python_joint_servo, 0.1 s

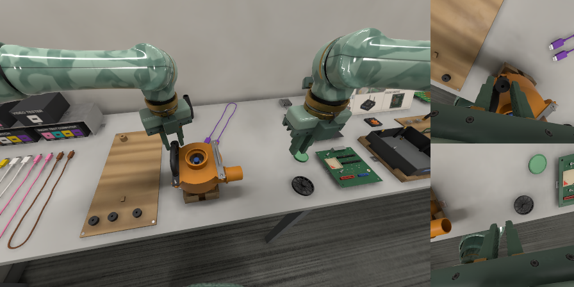R joints 122 49 -104 119 134 -104 91, 441 -210 981, 0 -2 -100, 17 -99 2, 14. L joints 114 31 -102 103 129 -99 127, 489 118 949, 0 0 -100, 45 -90 0, 29. Torso joints 258. Base. Head 0 48. Camera 179 0 1291, 67 0 -74, 0 -100 0
right.servo_j([2.121, 0.859, -1.818, 2.072, 2.343, -1.820, 1.581])
right.gripper.move(0.014)
left.servo_j([1.981, 0.541, -1.777, 1.803, 2.258, -1.728, 2.224])
left.gripper.move(0.029)
torso.move(0.258)
base.move(0.000, 0.000, 0.000)
head.move(-0.001, 0.836)

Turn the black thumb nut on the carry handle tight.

right.servo_j([2.120, 0.858, -1.818, 2.071, 2.342, -1.819, 1.581])
left.servo_j([2.041, 0.524, -1.854, 1.798, 2.271, -1.654, 2.583])
